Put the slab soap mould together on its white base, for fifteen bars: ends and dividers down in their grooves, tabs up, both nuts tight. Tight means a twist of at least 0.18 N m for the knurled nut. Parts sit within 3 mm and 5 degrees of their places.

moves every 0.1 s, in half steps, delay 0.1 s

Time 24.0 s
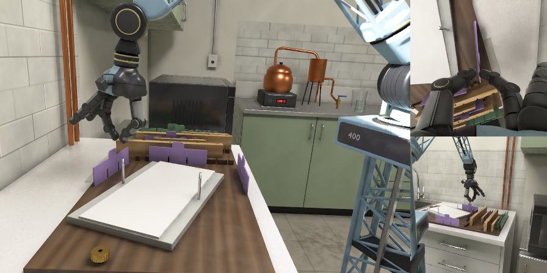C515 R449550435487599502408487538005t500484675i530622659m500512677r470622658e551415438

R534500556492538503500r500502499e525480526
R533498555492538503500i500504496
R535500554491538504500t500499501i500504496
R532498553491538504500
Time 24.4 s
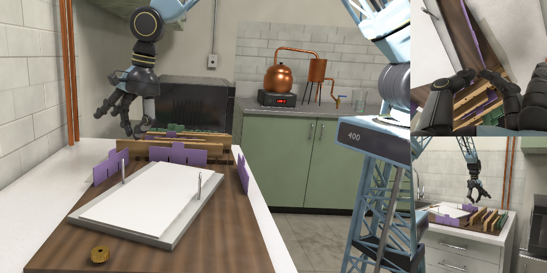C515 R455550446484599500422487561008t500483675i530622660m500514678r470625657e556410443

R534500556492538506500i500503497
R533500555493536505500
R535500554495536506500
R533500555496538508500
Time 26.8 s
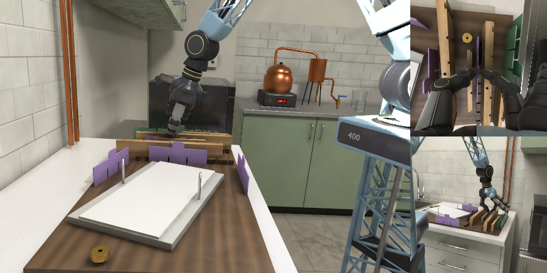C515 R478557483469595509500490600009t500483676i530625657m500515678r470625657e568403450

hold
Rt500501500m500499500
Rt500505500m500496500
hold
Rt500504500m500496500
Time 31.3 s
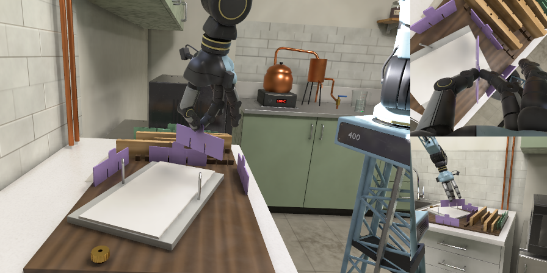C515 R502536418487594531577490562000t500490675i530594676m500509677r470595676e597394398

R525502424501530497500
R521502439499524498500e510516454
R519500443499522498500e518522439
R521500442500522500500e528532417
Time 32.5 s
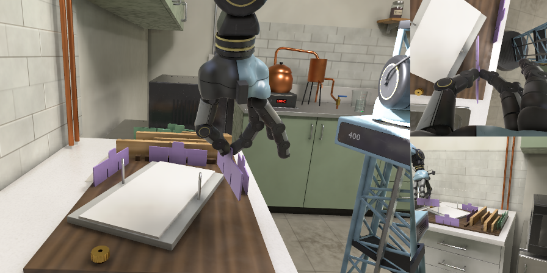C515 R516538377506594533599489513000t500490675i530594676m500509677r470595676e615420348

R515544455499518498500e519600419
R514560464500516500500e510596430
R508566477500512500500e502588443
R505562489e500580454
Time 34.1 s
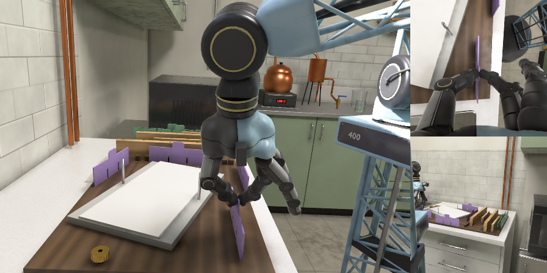C515 R520558367511595531599489500000t500490675i530594676m500509677r470595676e620457322

R500506500
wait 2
Rt500511495m500482491
Rt500499500m500499500
Rm500501500
hold
Rt500499500
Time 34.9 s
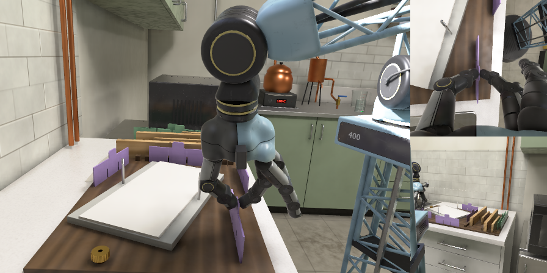C515 R520559367511595530599489500000t500488675i530594676m500511678r470595676e620459321

Ri500502499m500500499r500502499
Rt500496500m500503500
Rt500495500m500504500
Rt500496500m500503500
Ri500513493m500502500r500513493
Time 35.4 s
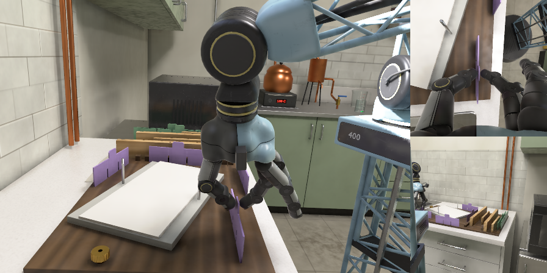C515 R520559367511595530599489500007t500484675i530595675m500515677r470596675e620459321

Rt500498501i500517491r500520488
Ri500521487m500501501r500520488
Ri500517488r500515489
Rr500509493
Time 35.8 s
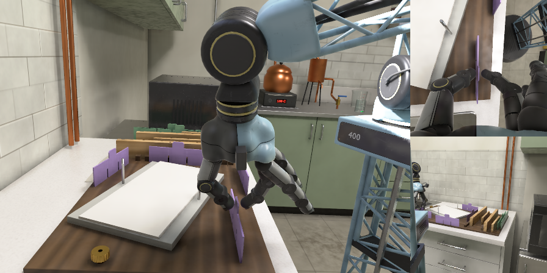C515 R520559367511595530599489500011t500482676i530615665m500516678r470617663e620459321

Ri500507495r500504496
Rr500503497
Rr500505496
Ri500500499r500503497
R500488500
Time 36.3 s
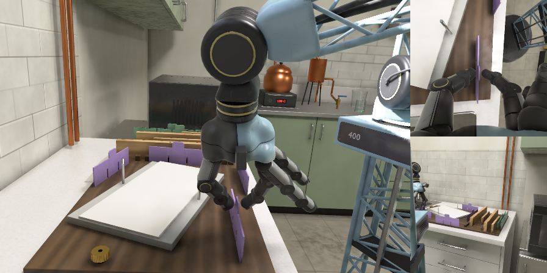C515 R520559367511595530599489500011t500482676i530624657m500516678r470620661e620459321

R501468502i500501499r500505496
R496450515501494502500t500496500m500504500r500505496
R491446536501486502500t500493500m500507500
R483460563503476501500t500493500m500507500r500503497
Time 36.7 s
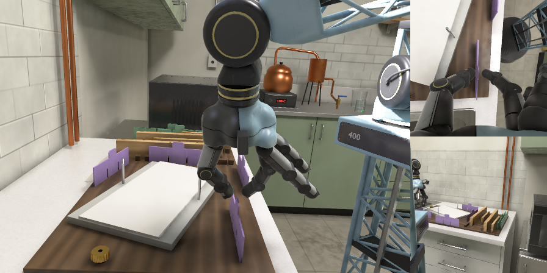C515 R519552369510595531599489502015t500480676i530625656m500518678r470623659e621456322

R477480589504468502500t500495500
R473498601505462504500e481474518
R474502606505460504500e478472520
R474502606505460504500
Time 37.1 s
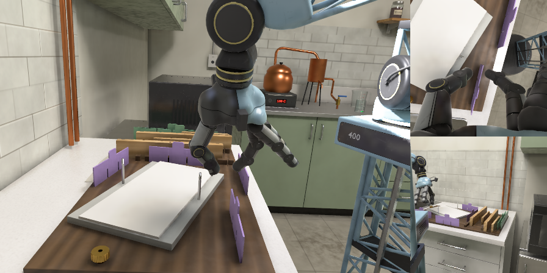C515 R514549386501594534596490524026t500474676i530625657m500524678r470624657e618448327

R472502607506460505500
R472504607506462505500
R473504604506460505500
R473502604505460507500
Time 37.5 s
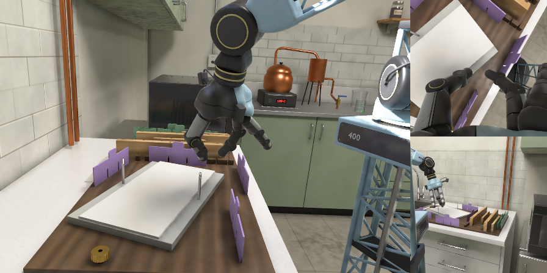C515 R509549408489593536587491549027t500474676i530625657m500524678r470624657e611439334

R474502606503460505500
R474502603503462505500
R474502596503464505500
R478502588502468506500e448428604
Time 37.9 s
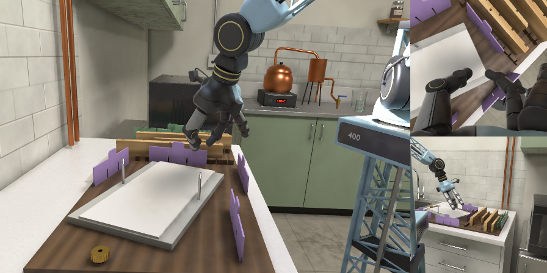C515 R503550428477592533570492571027t500474676i530625657m500524678r470624657e600424350

R481502581502472506500e452442596
R483502573500474507500e456450594
R482502566499474506500e460452601
R485500562501478504500e466456599
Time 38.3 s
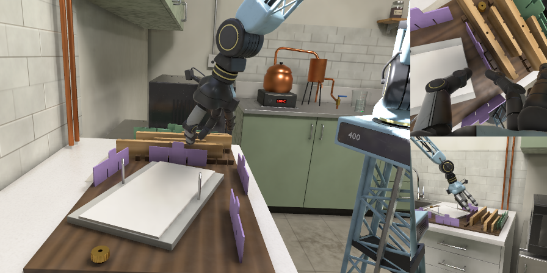C515 R499550444468590528555494584027t500474676i530625657m500524678r470624657e590411370

R486500554499480503500e472462597
R487500548499482503500e477466594
R487500548499482503500e480470594
R488500550499482503500e482474593
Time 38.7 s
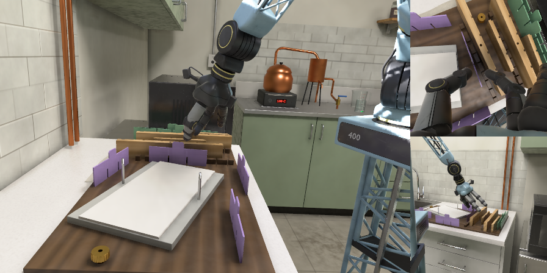C515 R496551455462590523542494590027t500474676i530625657m500524678r470624657e584404389

R488500550499482503500e482478586
R488500550499482503500e480488570
R488500550499482503500e477496555
R484500555499480506500e474502550
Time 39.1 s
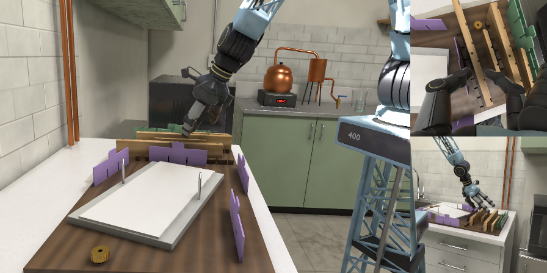C515 R493551465459589518531495595027t500474676i530625657m500524678r470624657e579400405

R481500567499476506500
R478502581501472504500
R477504586501468504500
R479506585499468506500
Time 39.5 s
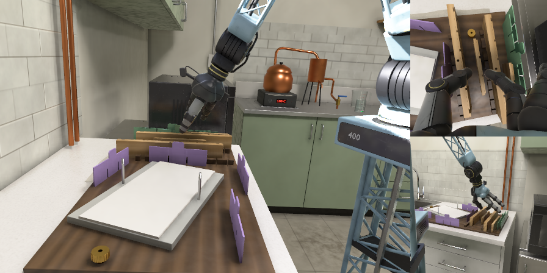C515 R489551478454588511514495599027t500474676i530625657m500524678r470624657e572401414

R484516567499476506500e450526554
R490528541499484503500e458524541
R496526515
hold
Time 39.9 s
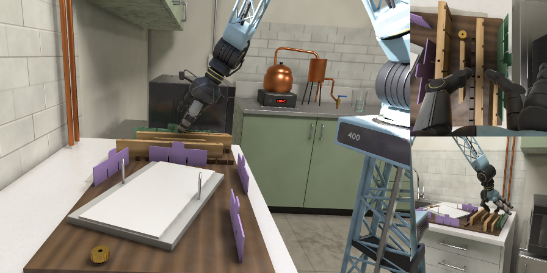C515 R486555490451587503498496600027t500474676i530625657m500524678r470624657e562406425

hold
hold
hold
R501514502
R502528503501500502500
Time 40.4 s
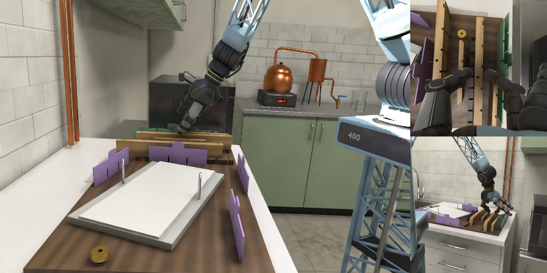C515 R486556490450587503498496600027t500474676i530625657m500524678r470624657e561407425

R502534503
R501526502
R500516500
hold
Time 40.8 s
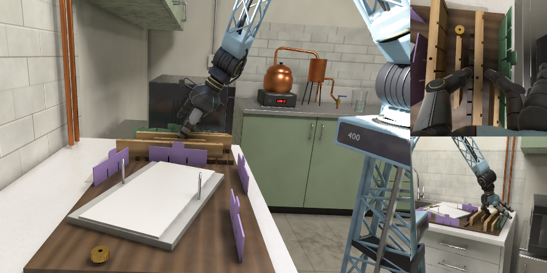C515 R486561491450586503498495600027t500474676i530625657m500524678r470624657e556411426

hold
R502498499t500502500m500498500
Rt500505500m500495500
Rt500505500m500495500
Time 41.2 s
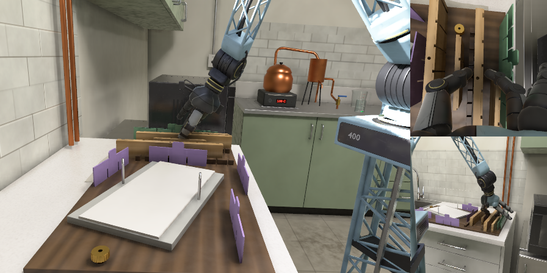C515 R486562491450586503498495600026t500474676i530625657m500524678r470624657e555412426

Rt500505500m500495500
Rt500505500m500494500
Rt500504499i500499501m500493498
Rt500513495i500494505m500480491r500494505
Rt500521490i500493506m500467483r500493506
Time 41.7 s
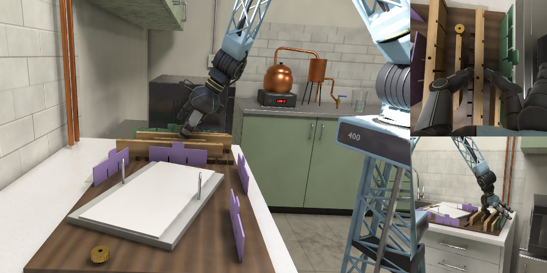C515 R486562491450586503498495600016t500479676i530625657m500519679r470624657e556411426

Rt500524488i500492506m500464480r500492506
R500492500t500524489i500492506m500464481r500492506
R500484500i500492506r500492506
R500472500i500492505r500492505
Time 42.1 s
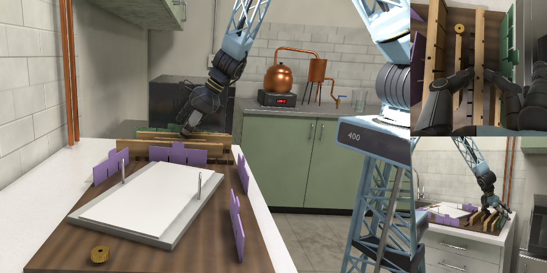C515 R486562491450586503498495600013t500481675i530616664m500517678r470616664e556411426

R500462500i500492505r500492505
R500448500i500492505r500492505
R501438502i500492505r500492505
R501442502i500492505r500492505
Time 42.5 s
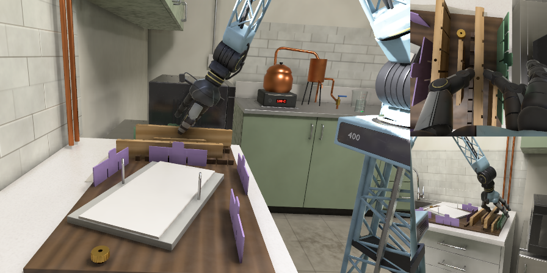C515 R486553491450586503498495600013t500481675i530605671m500517678r470605671e565405426

R501456502i500493504r500493504
R499476498
hold
hold
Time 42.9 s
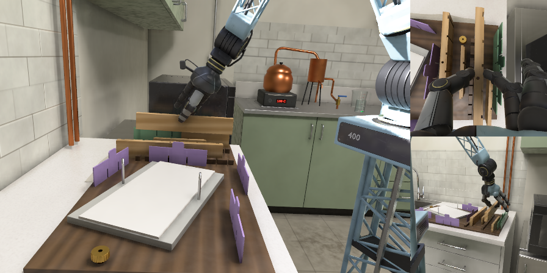C515 R486546491450586503498495600013t500481675i530598676m500517678r470598676e569401426

hold
R503480493500498500500
R505460482500494500500
R510458454500484500500
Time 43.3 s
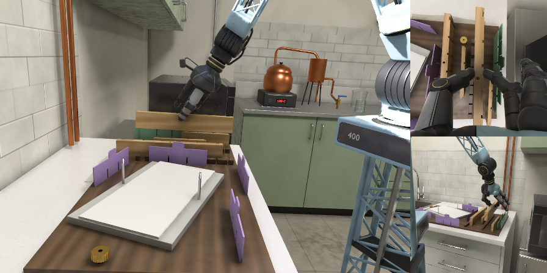C515 R486544490450586503497495600013t500481675i530597676m500517678r470597676e570401426

R514474425500474500500e546476485
R513490403499468498500e540480484
R516496394499464498500
R519498394499462498500
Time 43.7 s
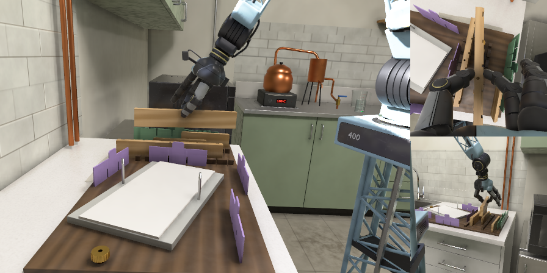C515 R489539474450586494480495598013t500481675i530597676m500517678r470597676e580396424

R519500394500462500500
R518500393499462498500
R517498391499462498500
R516498394499462498500
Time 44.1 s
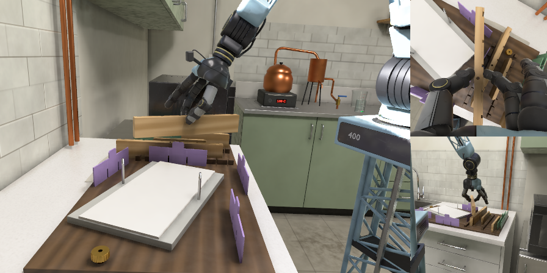C515 R492539453454587482455495589013t500481675i530597676m500517678r470597676e587392423

R516498394499462498500e515496483
R517500391499462498500e511498480
R517498391499462498500e512500482
R516498394497462499500e509500484
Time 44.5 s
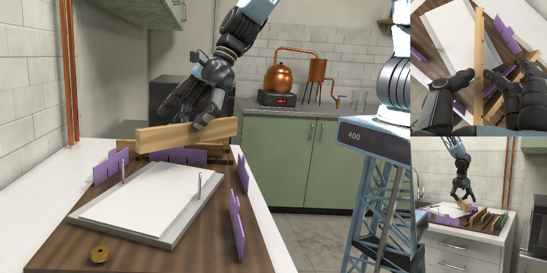C515 R496539430461587471433495574013t500481675i530597676m500517678r470597676e591391420

R516498394497460499500
R516498394499462498500
R515498395499462498500
R514498405500466500500
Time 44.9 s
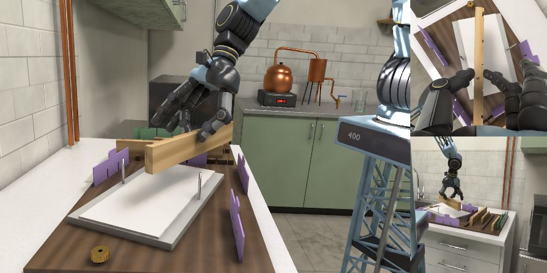C515 R499539409471587461416496554013t500481675i530597676m500517678r470597676e593391416

R512498419500472500500
R510498437499478498500
R506498457497484499500
R503500476
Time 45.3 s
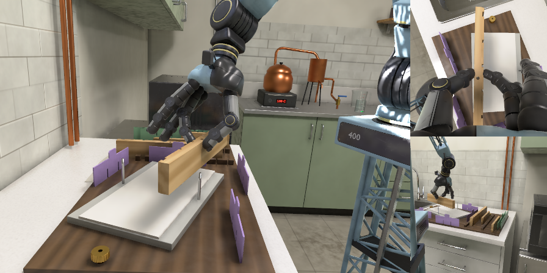C515 R502539393479587456407496537013t500481675i530597676m500517678r470597676e593392413

hold
R500498500500500500500
hold
hold
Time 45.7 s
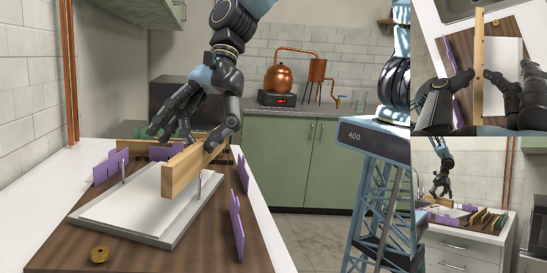C515 R502539391479587455406496535013t500481675i530597676m500517678r470597676e592392412

R501506502501500502500
R501514502502498503500
R500516500
R500512500
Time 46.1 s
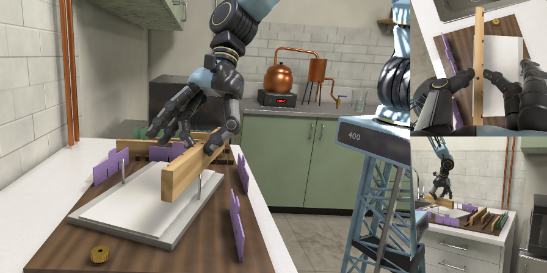C515 R502541391479587456406494534013t500481675i530597676m500517678r470597676e591393412

R500508500
R500508500
R500510500
R501512502e493506490
